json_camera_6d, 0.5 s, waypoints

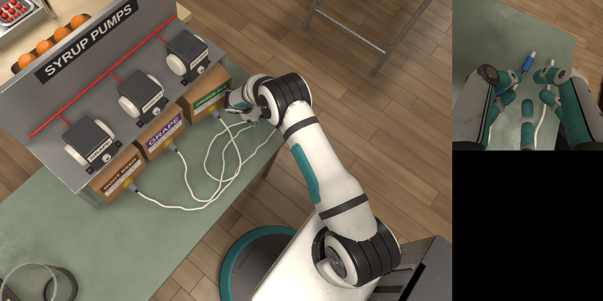R 138 -154 1399, 44 4 90, 29 94 -18, 35, tips 0 -25 147, 24 -8 146, 15 20 147, -15 20 147, -24 -8 147. Base. Camera 1321, 4 -38 -93
{"arm": {"position": [0.138, -0.154, 1.399], "rotation": [0.852, -0.342, -0.396, 0.291, 0.939, -0.184], "gripper": 0.035, "thumb": [0.000, -0.025, 0.147], "index": [0.024, -0.008, 0.146], "middle": [0.015, 0.020, 0.147], "ring": [-0.015, 0.020, 0.147], "little": [-0.024, -0.008, 0.147]}, "base": [0.000, 0.000, 0.000]}

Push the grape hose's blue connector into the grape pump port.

{"arm": {"position": [0.141, -0.153, 1.408], "rotation": [0.853, -0.343, -0.394, 0.292, 0.938, -0.185], "gripper": 0.035, "thumb": [0.000, -0.025, 0.146], "index": [0.024, -0.008, 0.146], "middle": [0.014, 0.020, 0.146], "ring": [-0.015, 0.021, 0.146], "little": [-0.024, -0.008, 0.147]}, "base": [0.000, 0.000, 0.000]}
